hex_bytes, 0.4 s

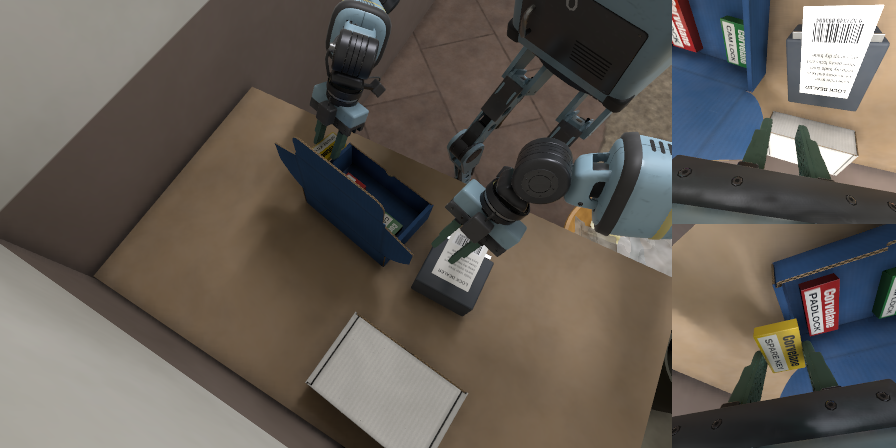R -51 697 483, -29 92 -27, 69 0 -73, 43. L 164 643 224, -44 87 -22, 69 17 -71, 29. Base. Camera 818, -4 92 39, 100 5 0

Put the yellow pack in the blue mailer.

7F9C8C7BB7CD800779A646008469087F27EA7F9D3B800800800
